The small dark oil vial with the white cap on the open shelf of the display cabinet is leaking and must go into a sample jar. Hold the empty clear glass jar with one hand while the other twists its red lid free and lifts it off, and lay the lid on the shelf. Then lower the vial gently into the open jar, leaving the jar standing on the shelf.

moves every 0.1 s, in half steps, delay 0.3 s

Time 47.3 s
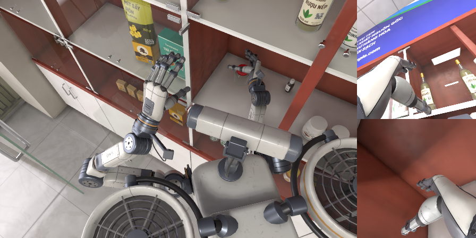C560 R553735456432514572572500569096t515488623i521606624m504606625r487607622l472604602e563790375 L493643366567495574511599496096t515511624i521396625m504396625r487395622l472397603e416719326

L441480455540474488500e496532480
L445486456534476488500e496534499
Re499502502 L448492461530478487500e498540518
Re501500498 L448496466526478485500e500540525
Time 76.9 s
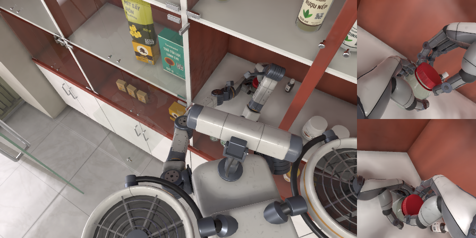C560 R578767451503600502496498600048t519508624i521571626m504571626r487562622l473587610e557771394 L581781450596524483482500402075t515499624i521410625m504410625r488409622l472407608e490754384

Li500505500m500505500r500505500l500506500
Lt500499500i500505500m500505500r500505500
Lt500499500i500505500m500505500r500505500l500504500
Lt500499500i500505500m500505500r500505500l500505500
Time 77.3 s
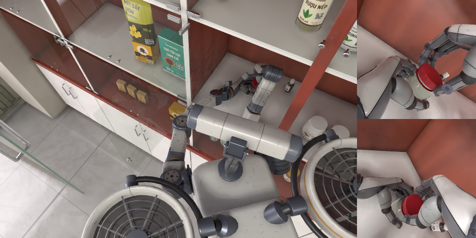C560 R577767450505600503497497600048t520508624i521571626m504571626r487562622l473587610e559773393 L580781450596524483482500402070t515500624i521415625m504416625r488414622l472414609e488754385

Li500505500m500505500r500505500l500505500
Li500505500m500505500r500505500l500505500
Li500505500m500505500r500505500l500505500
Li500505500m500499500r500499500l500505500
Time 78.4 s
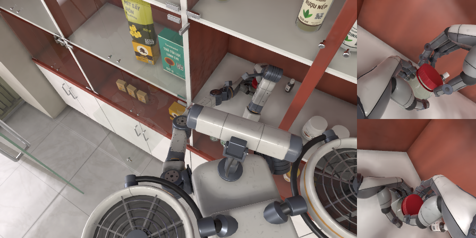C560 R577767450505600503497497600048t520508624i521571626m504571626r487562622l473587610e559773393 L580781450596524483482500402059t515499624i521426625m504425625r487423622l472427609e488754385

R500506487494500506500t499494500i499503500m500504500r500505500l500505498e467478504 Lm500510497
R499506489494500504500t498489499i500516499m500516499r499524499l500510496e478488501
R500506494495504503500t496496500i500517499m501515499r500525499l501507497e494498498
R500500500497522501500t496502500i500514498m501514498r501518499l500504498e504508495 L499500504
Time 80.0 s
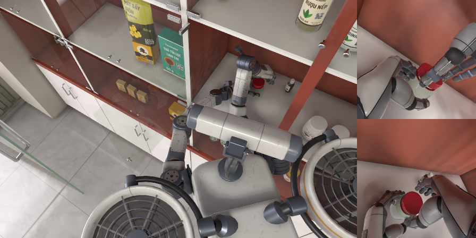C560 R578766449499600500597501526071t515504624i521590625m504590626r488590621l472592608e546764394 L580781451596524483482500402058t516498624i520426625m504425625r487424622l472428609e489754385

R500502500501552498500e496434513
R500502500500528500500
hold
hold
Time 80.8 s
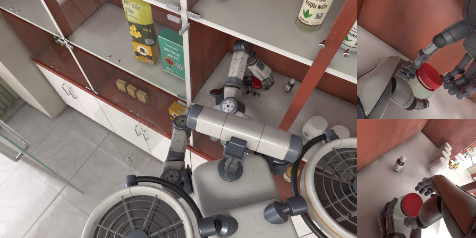C560 R578766449499600500588501452071t515504624i521590625m504590626r488590621l473588610e540742399 L580781451596524483482500402058t516498624i520426625m504425625r487424622l472428609e489754385

R499504508501498498500
R499506508
R500508506
R501508504498500499500
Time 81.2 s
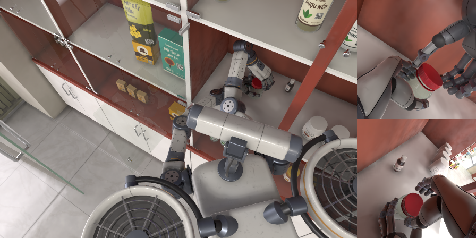C560 R578766449499600501588501453071t515504624i521590625m504590626r488590621l473588610e541742399 L580781450596524483482500402058t515498624i520426625m504425625r487423622l473427609e489754385

hold
R500502500
hold
Rt500505500i500494501m500495500r500494500l499498500 Ll500503500
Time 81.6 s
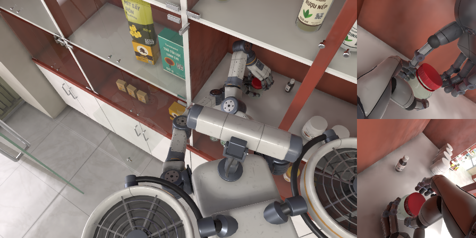C560 R578768450500600500588500453071t515504624i521590625m504590626r488590621l473588610e541742399 L580781450596524483482500402058t515498624i520426625m504425625r487423622l473427609e489754385

Rl499498500
Ri500495500m500495500r500495500l500500499
Rt499504500i500497500m500495500r500495500
Rt499504500i500496500m500495500r500495500l499503498
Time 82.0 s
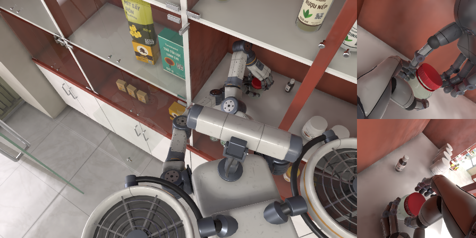C560 R578768450500600500588500453068t515505624i521588625m504589626r488589621l473586610e541742399 L580781450596524483482500402058t515498624i520426625m504425625r487423622l473427609e489754385

Rt500504500i500495500m500495500r500495500l499506498
Rt500504500m500498500r500495500l499508498
Rt500499500i500495500m500500499r500495500
Rt501500500i500499500m500499499r500496500
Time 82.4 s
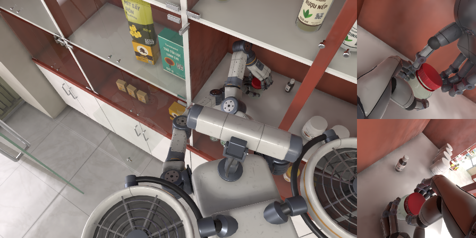C560 R578768450500600500588500453055t515511624i521581626m504582626r488580621l473582611e541742399 L580781451596524483482500402058t515498624i520426625m504425625r487423622l472427609e489754385

Rt501509499i500496499m500496499
Rt501520497i500492498m500494499
Rt501526496i500488498m500492499l500499500
Rr500497500
Ri499486498m500490498l500499500
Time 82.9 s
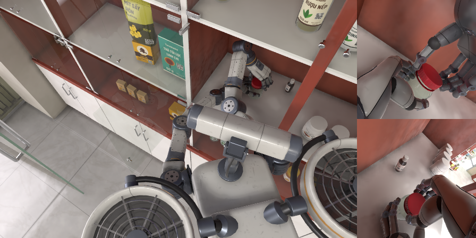C560 R578768450500600500588500453052t515512624i521578626m504581625r488575621l473590609e541742399 L580781451596524483482500402058t515498624i520426625m504425625r487423622l472427609e489753385

Rr500496499l500498501
Rt501524495r500496499
hold
R500500500500490500500l500501500
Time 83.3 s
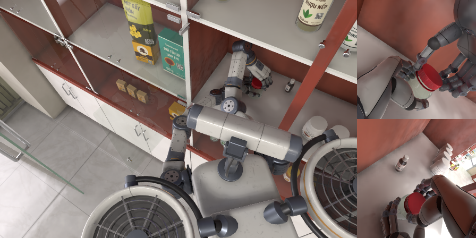C560 R578768450500600500589500453049t515514624i521578625m504580625r488575622l473589609e541742399 L580781451596524483482500402058t514498624i520426625m504425625r487423622l472427609e489753385

R497500501500470500500e485530487
R497500501500444500500e486560478
R495500503500420500500e494582473
R495500503498408499500e511588474
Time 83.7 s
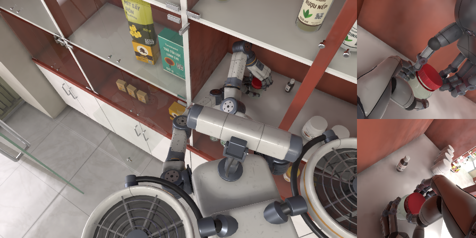C560 R578768450500600500591500459049t516514624i521578625m504580625r487574621l473588610e541742399 L580781451596524483482500402058t514498624i520426625m504425625r487423622l472427609e489753385

R493500502498404499500e536586480
R493500502498404499500e559578488
R494500500501404498500e578566492
R494502498500404500500t498524495m501491499e580552495
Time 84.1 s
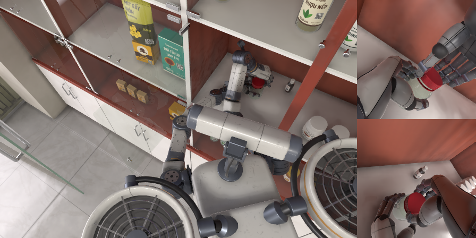C560 R577768451500600500599500517049t516514624i520578625m504580625r487574621l473588610e540758394 L580781451596524483483500402058t514498624i520426625m504425625r487423622l472427609e489754385

R494502498498404499500
R494502498498404499500
R494502498497402501500e508498503
R497502497500414500500e477482507
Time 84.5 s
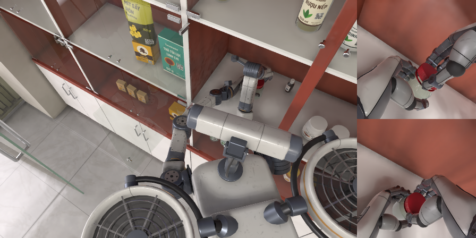C560 R576768450500600500563499577049t516514624i520578625m504580625r487574621l473588610e555772392 L580781451596524483483500401058t514498624i520426625m504425625r487423622l472427609e489753385

R496500499502434501500e456468511
R496498501500460500500e459466509
R497496501500480500500
R499496502e486488504
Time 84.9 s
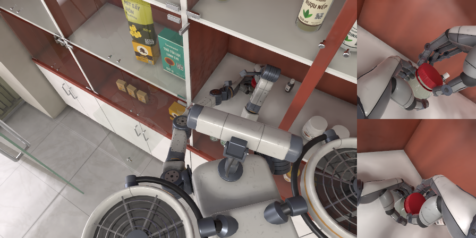C560 R576767449500600500503500600049t515514624i520577625m504580626r487574621l473588610e557772392 L580781451596524483483500402058t514498624i520426625m504425625r487423622l472427609e488754385

hold
hold
R497496501
hold
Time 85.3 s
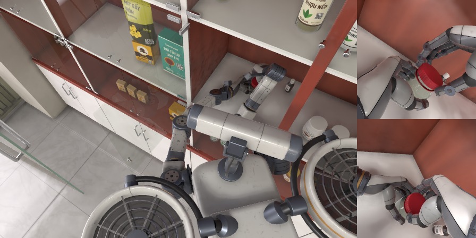C560 R576767449500600500489500599049t514514624i520577625m504580626r487574621l473588610e551768394 L579781451596524483483500401058t514498624i520426625m504425625r487423622l472427609e488754385

hold
R503500499500500500500t500513498i500494499m500496499r500498500
R505502497t501500500i500499500m500499500r500499500l500501500
Rt500498500i500502500m500502500r500502500l500502499
R501502498500504500500t500496500i500504500m500504500r500505500l500504499
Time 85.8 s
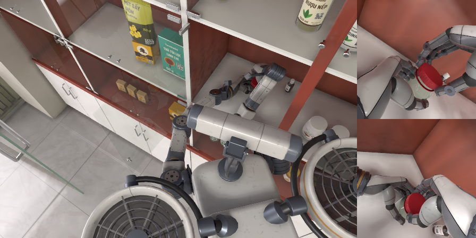C560 R575767449500600500489500599049t514514624i521577625m504580626r487574621l473588610e551767394 L579781451596524483483500401058t514498624i520426625m504425625r487423622l472427609e488754385

R500498500500522500500t499493500i500509500m500509500r501509500l500507497e504512493
R501496503500544500500t500494500i500509500m500506500r500512500l500504499e514522490
R501494503500566500500t500497500i500505500l500501500e522526491
R501496503500584500500m500500499l500496502e530524493
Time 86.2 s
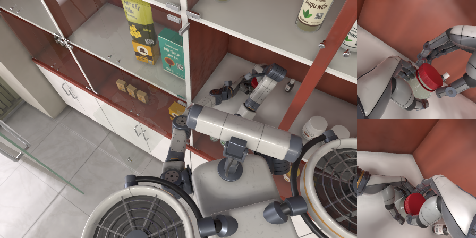C560 R576767449500600500490500600055t515511624i521580625m504582626r487576622l472590609e551768394 L580781451596524483483500402058t514498624i520426625m504425625r487423622l472427609e488754385

R501498504500592500500r500501500e518510497
R503502505501594503500
R503500503501592503500e466476506 Lt499464496m501510498r500506499
R503500503500592500500e454462510
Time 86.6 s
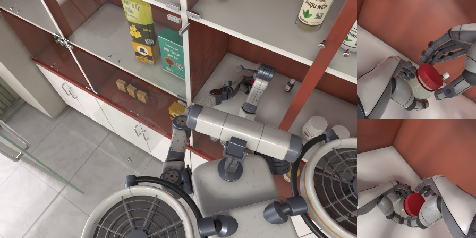C560 R576766449500600500527500596067t515506624i521588625m504588626r487587622l472594608e555773392 L580781451596524483482500402058t514498624i520426625m504425625r487423622l472427609e489754385

R503500503500590500500e454452512
R504502501501586498500e458448511
R504504501501570498500e467450510
R502506501500552500500t500506500i500495500m500495500r500495500l500495500e478458509
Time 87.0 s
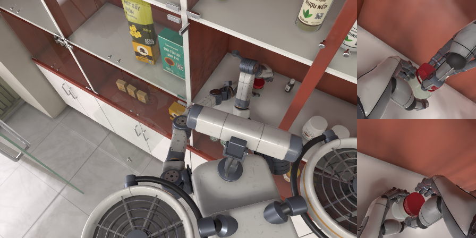C560 R577767450499600500587501549067t515506624i521588625m504588625r487588622l472590609e550768393 L580781451596524483482500402058t514498624i520426625m504425625r487423622l472427609e489754385

R502504501500528500500
Ri500495500m500495500r500495500l500496500
Rt500504500i500495500m500499500r500495500l500495500
Rt500504500i500495500m500501500r500495500l500495500
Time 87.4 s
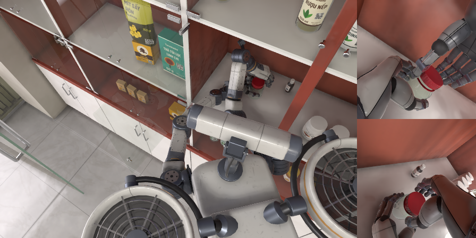C560 R577767450500600500600500497064t515507624i521586625m504587625r487587622l472588609e543757396 L580781451596524483482500402058t514498624i520426625m504425625r487423622l472427609e488754385

Rt500504500i501500500m500501500r500495500l500495500
Rt500504500i500501500r500495500l500495500
Rt501504500i500497500m500498500r500499500l500499500
Rt501513498i500491499m500496499
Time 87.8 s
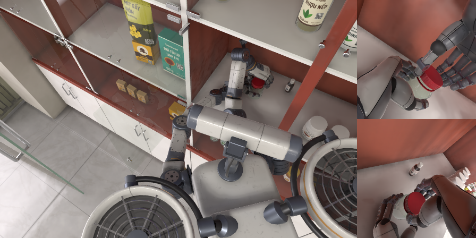C560 R577767450500600500600500493054t515513624i521581625m504584625r487580622l472581609e543757396 L580781451596524483482500402058t514498624i520426625m504425625r487423622l472427609e488754385

Rt502522496i500487498m500493499
R500500500500496500500t502523495i500487498 Lt500464496
R500500500500480500500t502524495i499485498m500492499r500498500l500499500e503518492
R500500500500458500500l500498500e512536489
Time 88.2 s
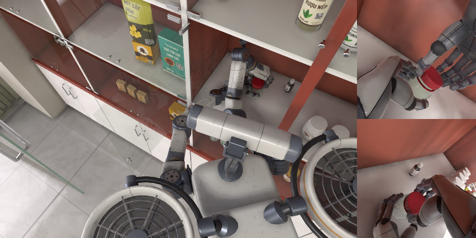C560 R577768450500600500600500494050t515516624i521581625m504583625r487577622l472578609e543757396 L580781451596524483482500402058t514498624i520426625m504425625r487423622l472427609e488754385

R500500500500434500500t500523495m501492499e532554487
R498500499500418500500e547560486
R496502499500408500500e551554487
R496502499500406500500t501524495r500497499e548542489
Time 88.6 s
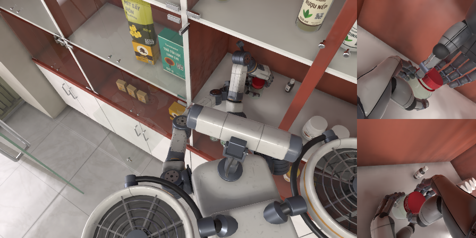C560 R577768450500600500599500515049t516517624i521580625m503582625r487576622l472577609e544761395 L580781451596524483483500402058t514498624i520426625m504425625r487423622l472427609e489754385

R497500497500408500500
R497500497498410499500
R499500497498408499500e518504504
R499500497500410500500e491488508
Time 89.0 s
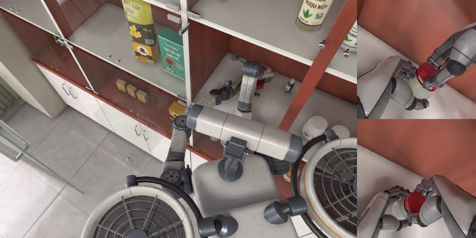C560 R576767450500600500567500574049t515517624i521580625m504582625r487575621l472577609e554772392 L580781451596524483483500402057t515497624i520426625m504425626r487423622l472427609e489753385

R499500497500428500500e467472510
R498500499500448500500e458462511
R500498500500470500500e467468510
R500494500
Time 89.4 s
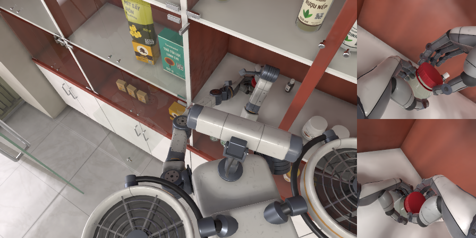C560 R576767449500600500508500600049t515517624i521580625m504582625r487575621l472577609e556773392 L580781451596524483483500402057t515497624i520426625m504425626r487423622l472427609e489754385

hold
hold
hold
hold
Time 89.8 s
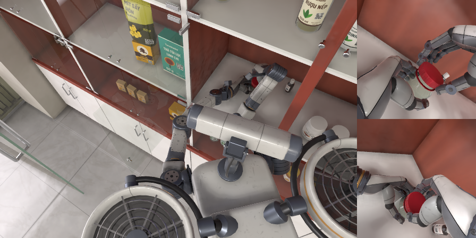C560 R576767449500600500489500599049t515516624i521580625m504582625r487575621l472577609e550767394 L580781451596524483482500402057t515497624i520426625m504425626r487423622l472427609e489754385

hold
R499492502e491486503
R499484502e483476507
R500478500e482470509
R503478499500502500500e485472508
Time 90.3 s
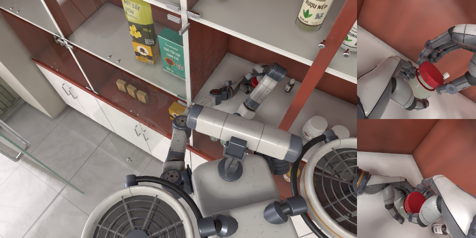C560 R576766449500600500489500599049t515516624i521580625m504582625r487575621l472577609e550767394 L580781451596524483482500402057t515497624i520426625m504425626r487423622l472427609e488754385

R508482490500514500500
R517490480500526500500
R525494470500540500500
R529494463500550500500e501518492 Lt498473498i500514497m500508498r501505499l501503500
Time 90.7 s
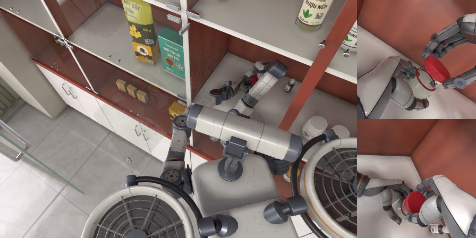C560 R576762449500600500491500600049t515517624i521580625m504582625r487575621l472577609e547761396 L580781451596524483482500402057t515497624i520426625m504425626r487423622l472427609e489753385

R530496461498554499500e505524491 L501500498t499491500i500505499m500503499r500502500l500501500
R529502463498554499500e506524489 Lt500501500i500499500m500499500r500499500l500499500
R526514466498554499500e506530483 L501500496t500503500i500497500m500497500r500497500l500497500
R524524466498554499500e509538480 L499500496t500505500i500495500m500495500r500495500l500495500
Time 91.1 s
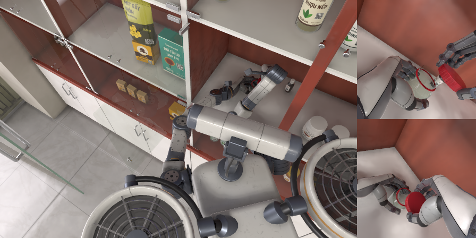C560 R582760442500600501523500597049t515517624i521580625m504582625r487575621l472577609e546763394 L580781451596524483482500402058t515498624i520426625m504425626r487423622l473427609e489754385

R521534469498554499500e515544475 L499500496t500513498i500476499m500476499r500479499l498478497
R520542473497552501500e517544474 L499500496t500513498i500474499m500477500r500481500l500476495
R521544475499552502500e515540473 Lt500506499i500483499m500483499r500486499
R518544477500552500500e513536473 L501500498t500498501r500493500l501495498
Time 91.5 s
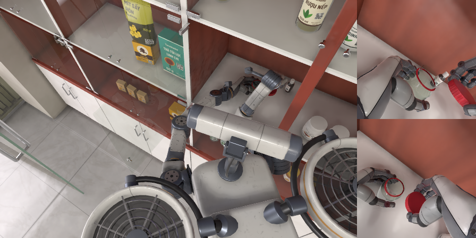C560 R587764434500600499560500580049t515517624i521580625m504582625r487575621l472577609e547769391 L580781450596524483482500402068t515503624i520420625m504419626r487418622l472421609e488754385

R518542478500552500500e511530474 Lt500496502l500499500
R517542480500552500500e508524477 Ll500499500
R516546482500554500500e506522477 Ll500498499
R513548485501552498500e503520478
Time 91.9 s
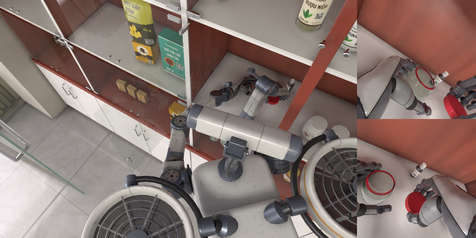C560 R592773429500600499586501551049t515517624i521580625m504582625r487575621l472577609e550779385 L580781449596524483482500402096t515511623i521398625m504398625r487398622l472400604e487754385

R510540489501542498500e501514484
R506532494500532500500e499510489
R503520497500518500500
hold
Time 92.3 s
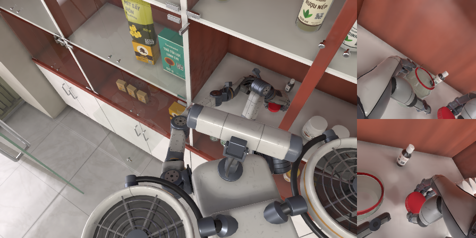C560 R595783425500600500599500514049t515517624i521580625m504582625r487575621l472577609e552784380 L580781449596524483482500402096t515509624i520398625m504397625r487397622l472398604e487754385

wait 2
R500500500
R500506500
R500510500
R500510500e506506494
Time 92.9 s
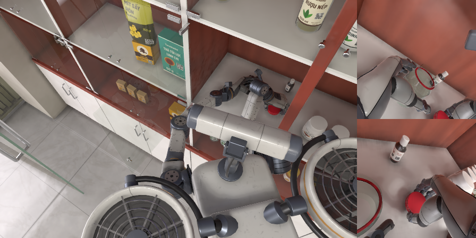C560 R596787424500600500600500503049t515517624i521580625m504582625r487575621l472577609e552785378 L580781449596524483482500402096t515509624i520398625m504397625r487397622l472398603e487754385

R500508500e508508494
R500508500e506506496
R500508500e504506495
R500508500e504504495
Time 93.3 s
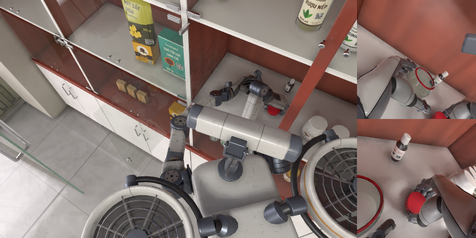C560 R596788424500600500600500503049t515517624i521580625m504582625r487575621l472577609e552786377 L580781449596524483483500402096t515509624i521398625m504397625r487397622l472398603e487754385

R500500500
hold
hold
hold
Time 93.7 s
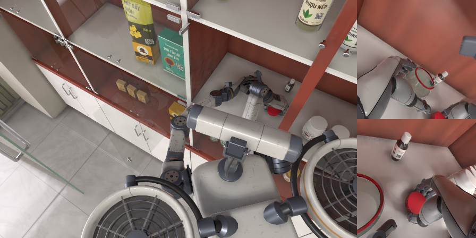C560 R596789424500600500600500503049t515517624i521580625m504582625r487575621l472577609e553786377 L580781449596524483483500402096t515509624i520398625m504397625r487397622l472398603e487754385

hold
hold
Rt501519497i500489499m500494500r501499500
Rt500506499i500496500m500498500
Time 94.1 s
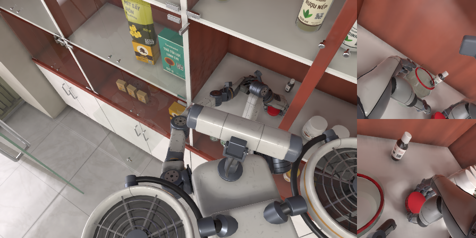C560 R596789424500600500600500503049t515517624i521580625m504582625r487575621l472577609e553786377 L580781449596524483482500402096t515509624i520398625m504397625r487397622l472398603e487754385

R500500500502500501500t500499500i500501500m500501500r500501500l500501500
Rt500497500i500503500m500503500r499503500l500504500
R500500500500500500500t500496500i500505500m500505500r499505500l500506500
Rt500488500i500510500m500509500r500513500l501511500
Rt500491500i500506500
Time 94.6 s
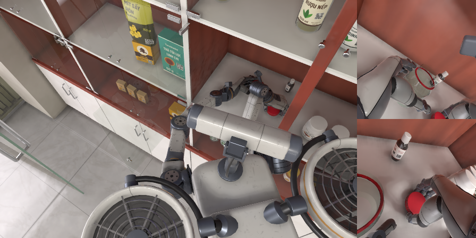C560 R596789424500600500600500503052t515514624i521581625m504583625r487576621l472577609e553786377 L580781449596524483482500402096t515509624i520398625m504397625r487397622l472398603e487754385

hold
R500498500m500501500l500502499
R500486500m500497500e491492509
R500472500e485482518
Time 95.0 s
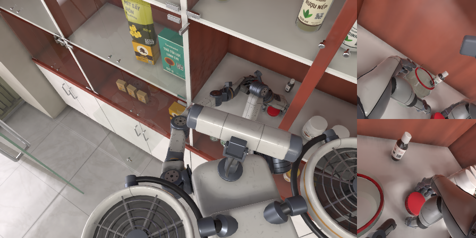C560 R596789424500600500600500503071t515505624i521590625m504592625r487589621l473589609e553786377 L580781449596524483482500402096t515509624i520398625m504397625r487397622l472398603e487754385

R500462500m500497500l499503499e484474524
R500458500t500501500e484470524
R500470500e488480517
hold
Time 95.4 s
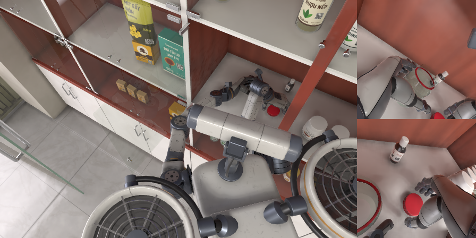C560 R596785424500600500600500503070t515504624i521589625m504590625r487589621l473587610e552785379 L580781449596524483482500402096t515509624i520398625m504397625r487397622l472398603e486754385

hold
hold
Rt500499500i499500500m500499500
Rt500496501i498505501m500487496r500493499l500501500
Rt500490500i496511500m501466481r501469489l502484501
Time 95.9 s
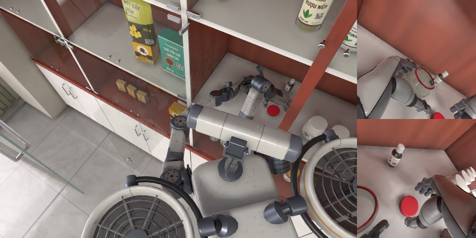C560 R596780424500600500600500503069t515505624i521589625m504589625r487589621l473588609e549781382 L580781449596524483482500402096t515509624i521398625m504397625r487397622l472398603e487754385

Rt500486499i495513498m502461463r502453466l506458489
Rt501488498i496510497m502471460r502462451l506451463
Rm501488473r502484459l503472452
Rr501498479
Rt500499500i500501500m500499494l500502488
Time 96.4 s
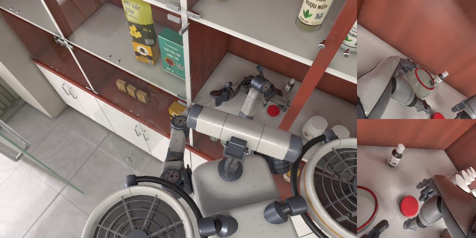C560 R596780424500600500600500503067t515495624i517600625m505555605r488556608l476567610e549781382 L580781449596524483482500402096t515509624i520398625m504397625r487397622l472398603e487754385

Rm500500496l501500498
Rl501500498
hold
hold
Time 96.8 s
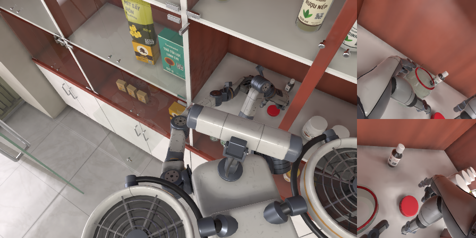C560 R596780424500600500600500503071t515488623i515606623m506543577r490540567l479538562e549781382 L580781449596524483482500402096t515509624i520398625m504397625r487397622l472398603e487754385

Rl500500499
hold
R504498501502504501500t500509501i500484502l500501499 Lt500503499i501497500m500497500r500497500l500498499
R511492506504512499500t500511501i500482502
R518484508509520499500t500514501i500485501 L501498498503498499500
R526478511514528496500t500512500i500488500 L503492497506492496500
R529476514516534495500t500512500i500488500 L506484496509486491500
